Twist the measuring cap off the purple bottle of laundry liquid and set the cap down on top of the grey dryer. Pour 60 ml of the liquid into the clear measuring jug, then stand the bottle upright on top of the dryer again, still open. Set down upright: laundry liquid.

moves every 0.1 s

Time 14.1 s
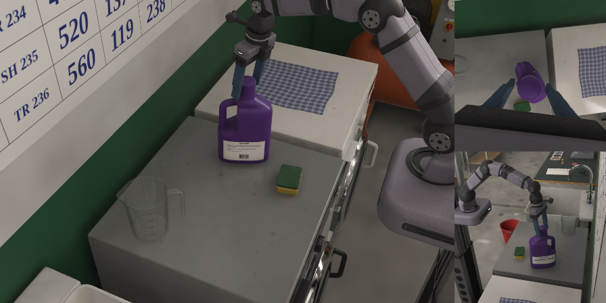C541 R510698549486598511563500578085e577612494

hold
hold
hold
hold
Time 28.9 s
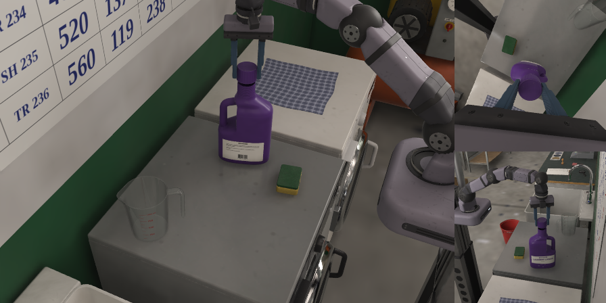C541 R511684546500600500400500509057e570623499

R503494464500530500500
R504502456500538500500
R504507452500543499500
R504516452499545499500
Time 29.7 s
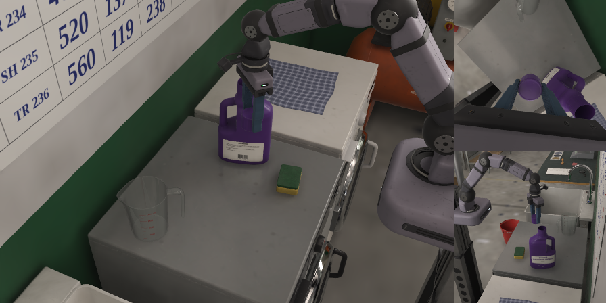C541 R514702511500600500472500596057e578604480

R501546477500531500500
R501547478500530500500
R501547479500529500500
R502548482500525500500
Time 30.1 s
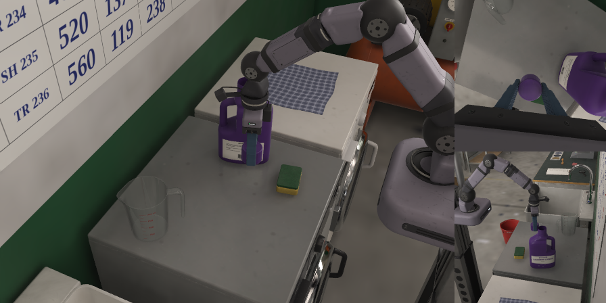C541 R514723501501600500516499599057e573608478

R502550486500520501500
R501551491499513501500
R500550495499507500500
R500546498500503500500
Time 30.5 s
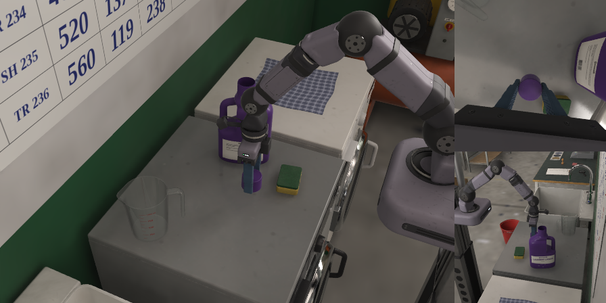C541 R514745498501600499533500594057e564617480

R500540499
R500530500
R500520500
R500515500
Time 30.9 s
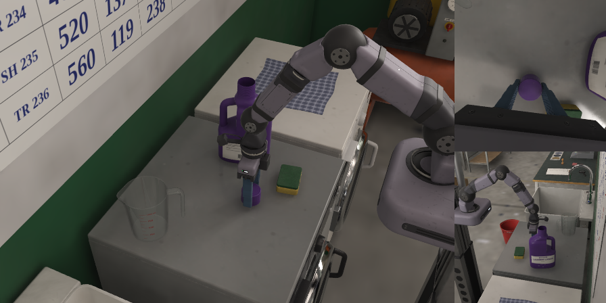C541 R514758497500600500533500594057e558625482

R500512500
R500507500
R500503500
hold
hold
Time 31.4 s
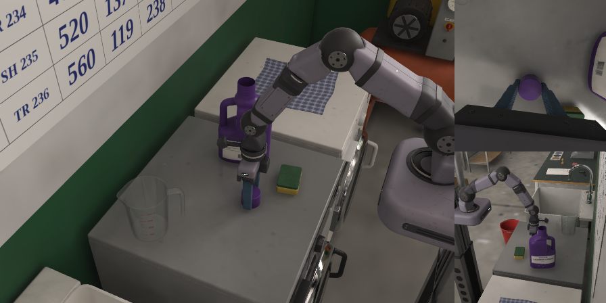C541 R514759497501600500533500594057e557628482

R500502500500500501528
R500500500
hold
hold
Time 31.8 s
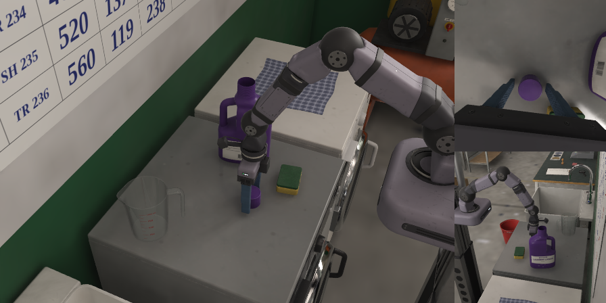C541 R514760497500600500533500594085e557627482

hold
R499489500501500502507
R499478501502500504520
R501468505503501508500
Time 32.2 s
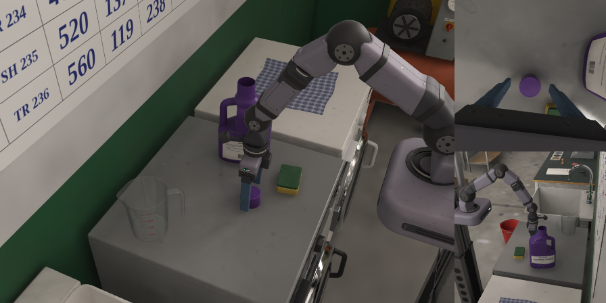C541 R514753498495600502533500594105e560623481

R506463510504504511509
R513469520505507513500
R519480528506509513509
R522486534506510513500
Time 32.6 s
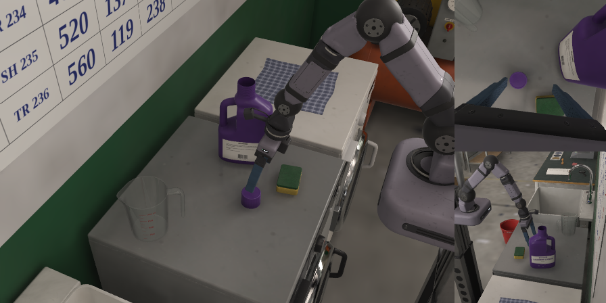C541 R520741508476596511544500590123e573609481

R523487537507510513505
R526488541510508513500
R527489544511505513500
R522491541510501513500
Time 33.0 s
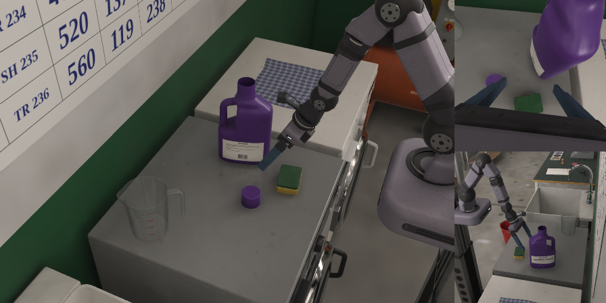C541 R531736525459587527552498585128e583604486

R514494532508497514500
R504494519506492516500
R496493508504488518500
R496492507503488518500
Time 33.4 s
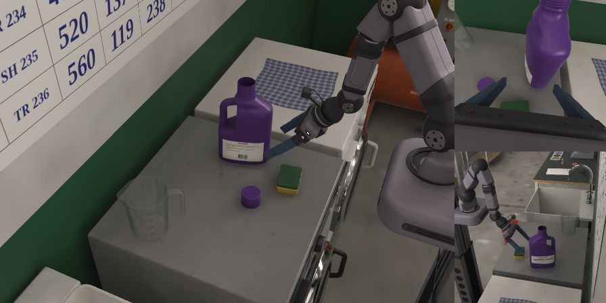C541 R533733532436572526540503592128e588607498

R500492512504489517500
R502492516505490516500
R504493516506491516500
R505493516506491516500
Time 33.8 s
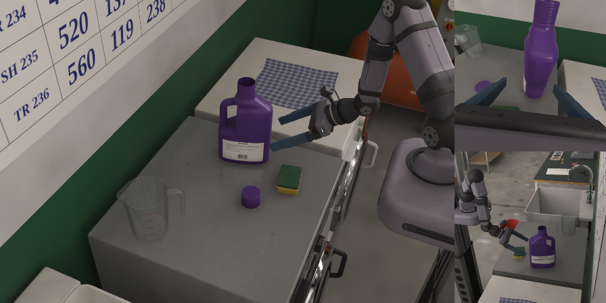C541 R534730539417552519525504597128e596616513

R505493517505492515500
R505494515505493514500
R505495512504493512500
R503496508503495508500
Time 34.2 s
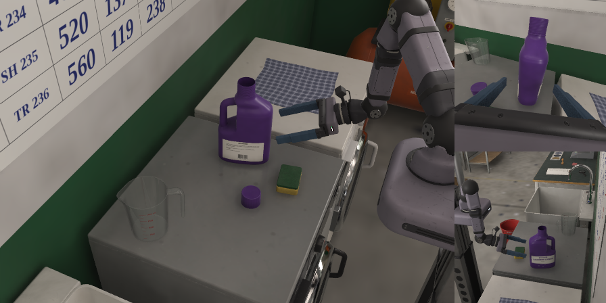C541 R536727545407534512513501599128e604627524

R502498505502497505500
R501499502
hold
hold
hold
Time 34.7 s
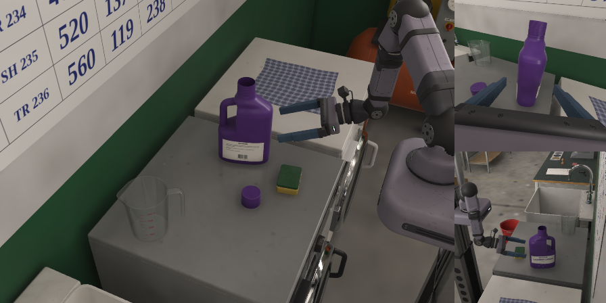C541 R537727546406531511512500599128e606630526

R491502501500500502500
R481504502501500504500
R471507503501500505500
R465509503501500506500
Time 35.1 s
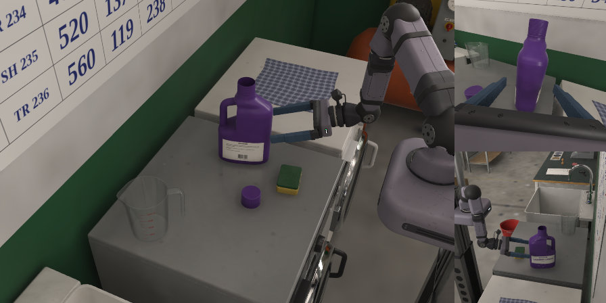C541 R529729547404526511511500599128e600635527

R465508503501500507500
R468506503501501506500
R473505503500501504500
R477504502
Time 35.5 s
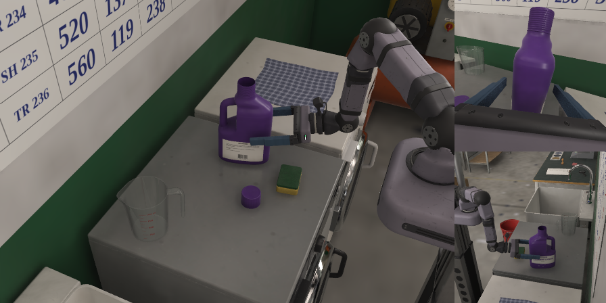C541 R515732548402518511511500599128e590644527

R479503502
R480502502
R483501502
R487501502
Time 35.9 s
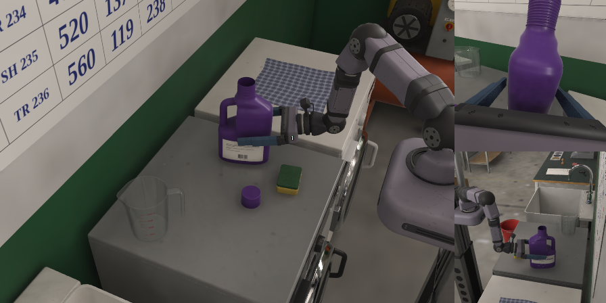C541 R506732549402517511512500599128e584646525

R493501501
hold
hold
hold
R500500500500500500460
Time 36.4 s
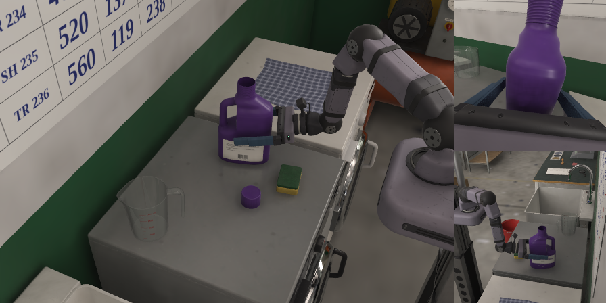C541 R504733549402518512512500599128e583646524

R500500500500500500460
R500500500500500500460
R500500499500500500460
R500500499501500500490
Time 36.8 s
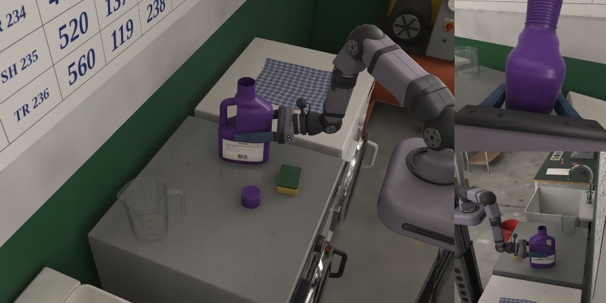C541 R504733549402518512512500599092e583646524

R500500499500500500490
R500500499500500500490
hold
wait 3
R500493499
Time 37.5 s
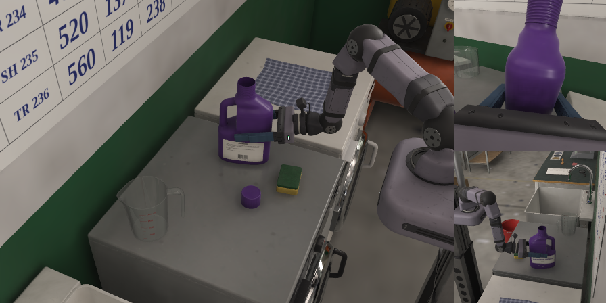C541 R504733549402518512512500599092e583646524

R500485499
R500476500
R500468502
R501472502
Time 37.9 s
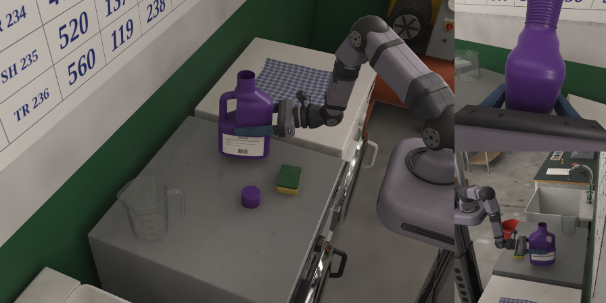C541 R504726549403519512512501599092e584640522

R501477501
R501484500
hold
hold
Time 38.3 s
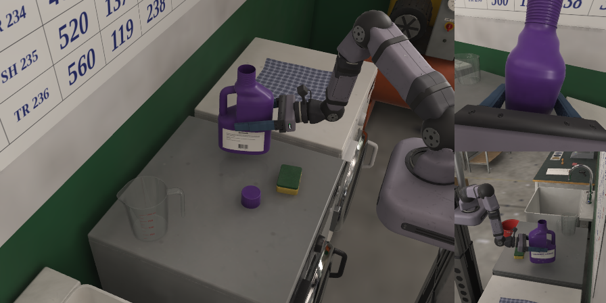C541 R504722549402519512512501599092e584636521

hold
hold
hold
R502493499501500502500
R502491499
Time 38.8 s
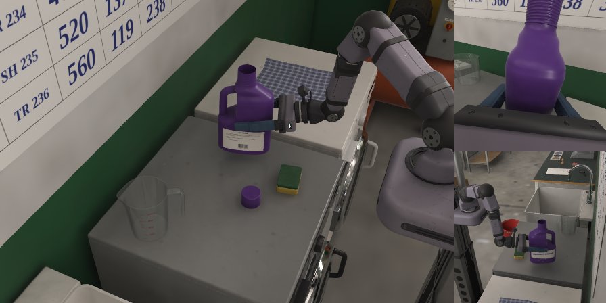C541 R504722549402518512512500599092e584636521

hold
hold
hold
R494493495504500501500
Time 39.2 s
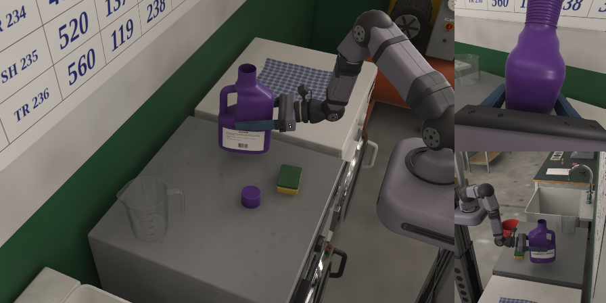C541 R504721549402518512512499599092e585636521

R486492490509501500500
R477490484513501499500
R471490481516502498500
R468488480518502498500
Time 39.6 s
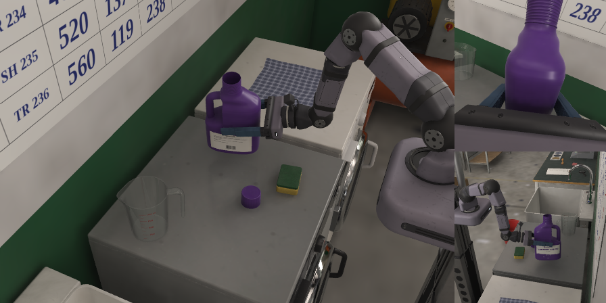C541 R493720543404518520515478596092e576634514

R469489480518502498500
R470489481518502498500
R471490482518502498500
R472491483519501498500
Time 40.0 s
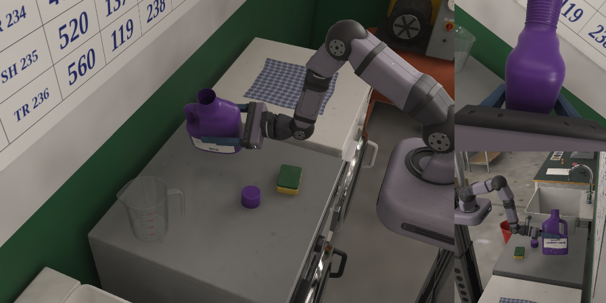C541 R479718535405517528517453586092e565633503

R473492484520501497500
R475493485519501497500
R475493484519501497500
R476494485520502497500
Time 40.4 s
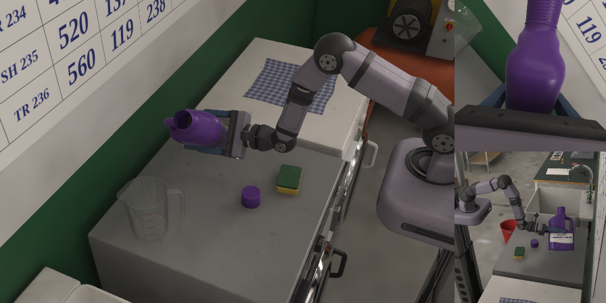C541 R467719528407514535515430570092e557636493

R476495485520502497500
R477494486520501497500
R477494486519501496500
R479494487518501497500
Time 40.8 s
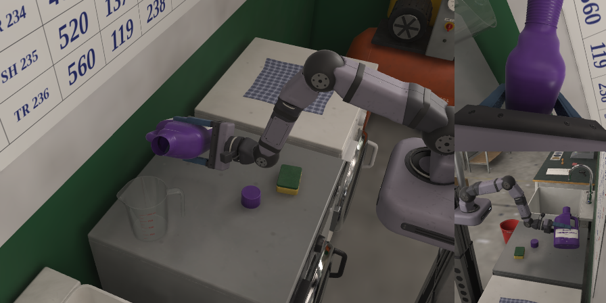C541 R457720522409510541512413548092e551642484

R481493487517501498500
R487493491513501498500
R492491494509500499500
R497491498
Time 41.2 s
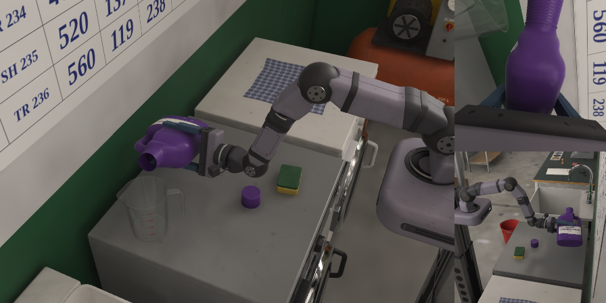C541 R451720519410508543509407535092e548646479

hold
R501492500503500501500
hold
hold
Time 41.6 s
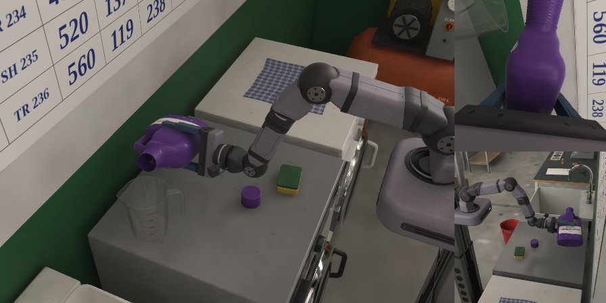C541 R451720519410507543509407535092e548647479

hold
R501492500503500501500
R501491500506500500500
R501488499509500499500
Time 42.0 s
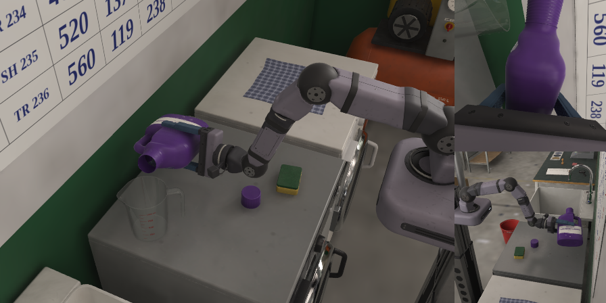C541 R451720519410507543508405531092e548647479

R501486498511500499500
R501484498511500499500
R501486498510500499500
R501487498508499500500
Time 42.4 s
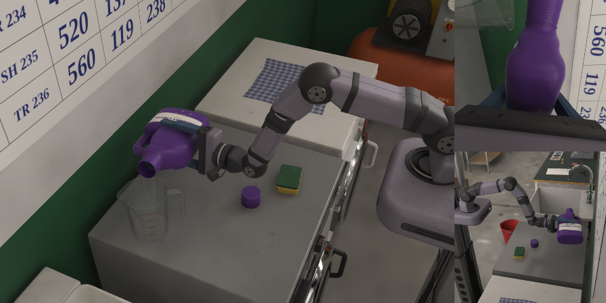C541 R451717518410504544505402518092e548646478

R501490498505499500500
R501490500504500500500
hold
R501491499
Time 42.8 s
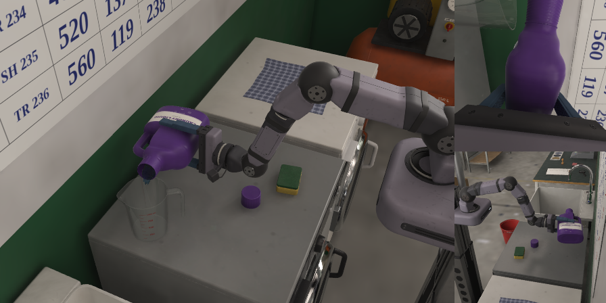C541 R451717518410504544503401515092e548646478

hold
hold
hold
hold
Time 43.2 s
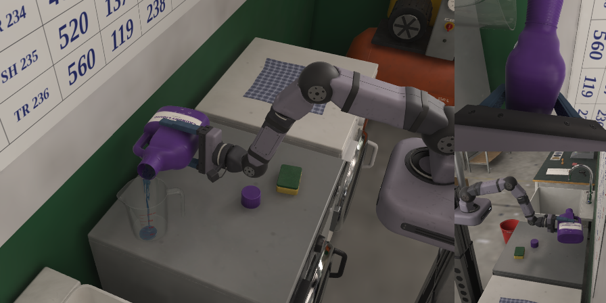C541 R451717518410504544503401516092e548646478

hold
R502490500
R502489500
hold
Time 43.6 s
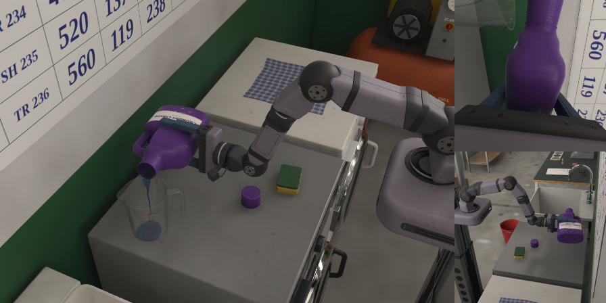C541 R451716518410504544503401515092e548645478

hold
hold
hold
hold
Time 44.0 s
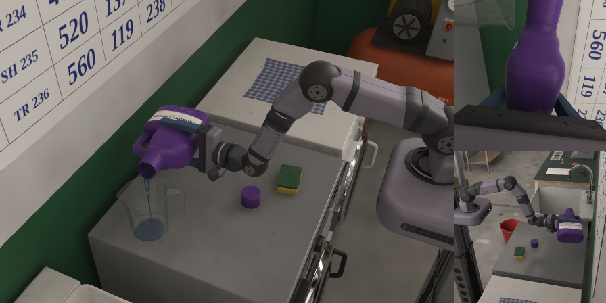C541 R451716518410504544503401516092e548645478

hold
hold
hold
hold
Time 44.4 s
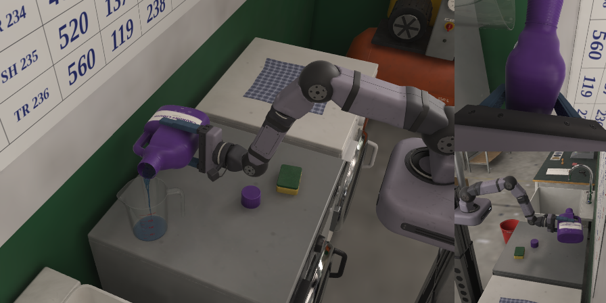C541 R451716518410504544503401515092e548645478

hold
hold
hold
hold
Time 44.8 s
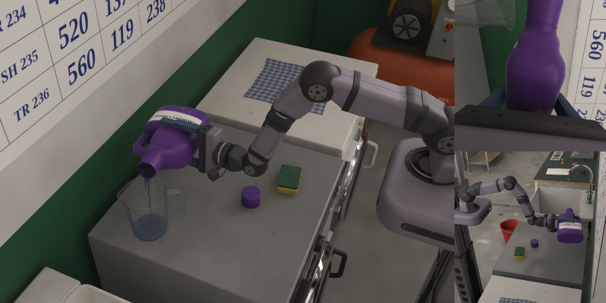C541 R451716518410504544503401516092e548645478

hold
hold
hold
hold
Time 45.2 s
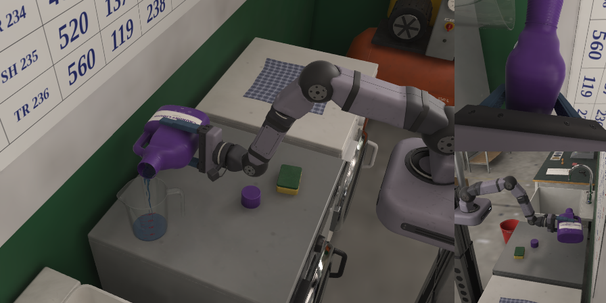C541 R451716518410504544503401515092e548645478

hold
hold
hold
hold
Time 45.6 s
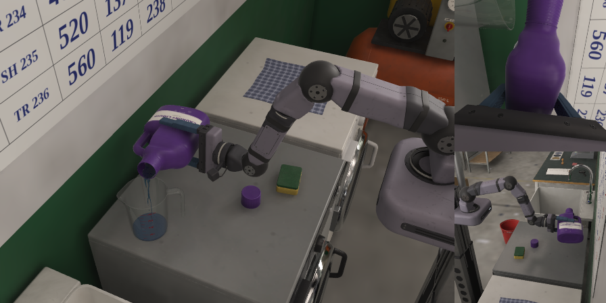C541 R451716518410504544503401515092e548645478

hold
hold
hold
hold
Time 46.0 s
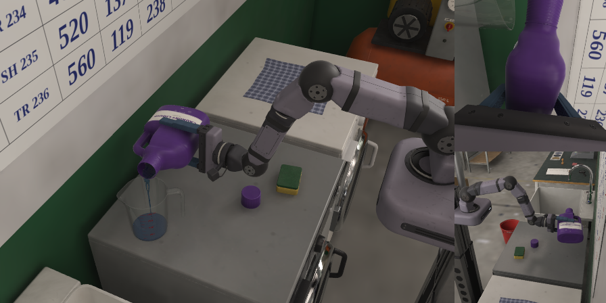C541 R451716518410504544503401515092e548645478

hold
hold
hold
hold
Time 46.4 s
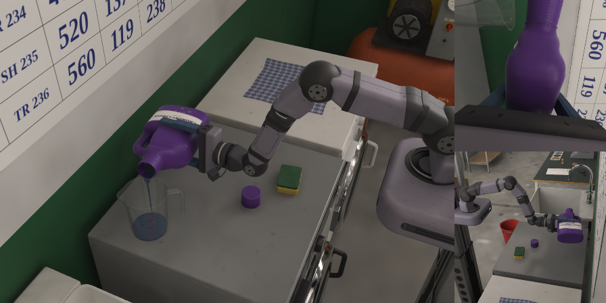C541 R451716518410504544503401515092e548645478

hold
hold
hold
hold
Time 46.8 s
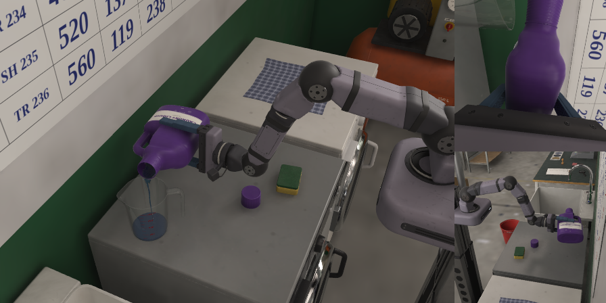C541 R451716518410504544503401515092e548645478

hold
hold
R502495500498500503500
R502497501494500504500
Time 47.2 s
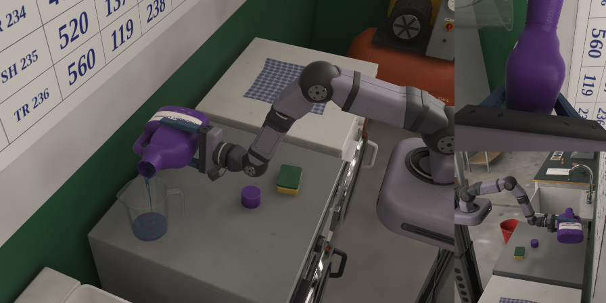C541 R451717518410504543505402519092e548645478

R502499502494501503500
R501497501495501503500
R502498500494500503500
R502497500495499503500
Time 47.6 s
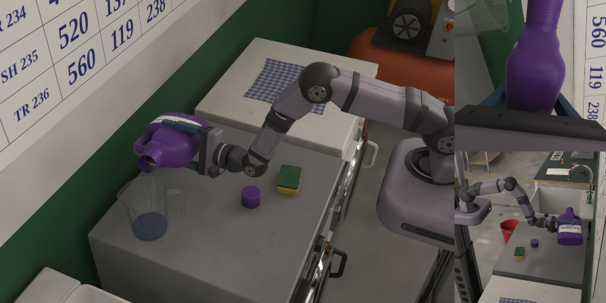C541 R451719519410507543508406532092e548646479

R502495500499500502500
hold
hold
hold
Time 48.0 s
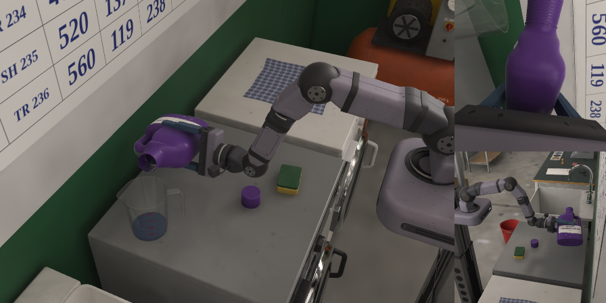C541 R451720519410507543509406533092e548646479

hold
hold
hold
hold
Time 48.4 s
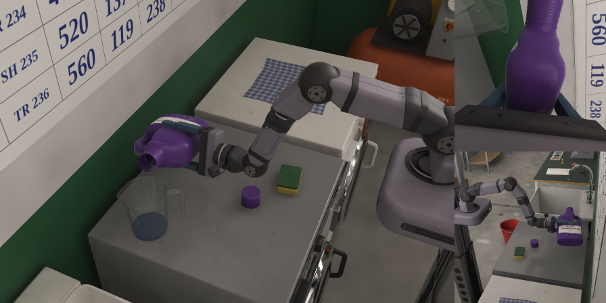C541 R451720519410507543509406533092e548646479

hold
hold
hold
R506492503498499502500
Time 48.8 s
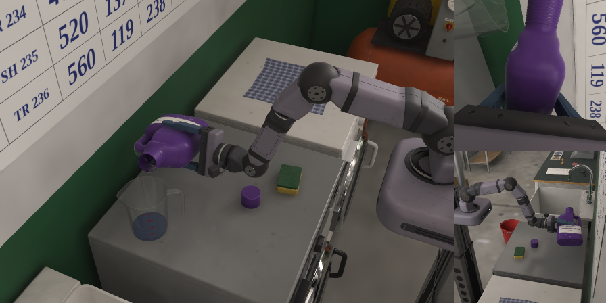C541 R451720519410507543509406534092e548646479

R512492506494499503500
R519491510490499504500
R522490511488499505500
R524489514487499505500
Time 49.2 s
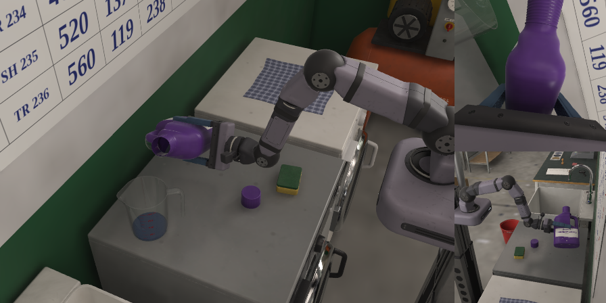C541 R459719523409511539512416552092e551641484

R524489514486498505500
R525489515485498505500
R525490514485499506500
R526490514486499506500
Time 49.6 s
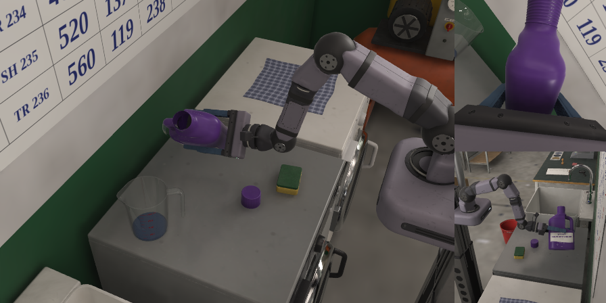C541 R470718529407515533515434574092e557636493

R526491514486498505500
R527492515485498505500
R529494516485499505500
R530496516485499504500
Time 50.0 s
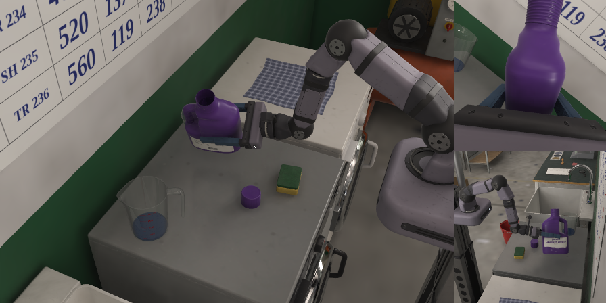C541 R482718536405517525516457589092e565633502

R531496517485498504500
R532496518485498505500
R533498518485498504500
R534499518484498504500
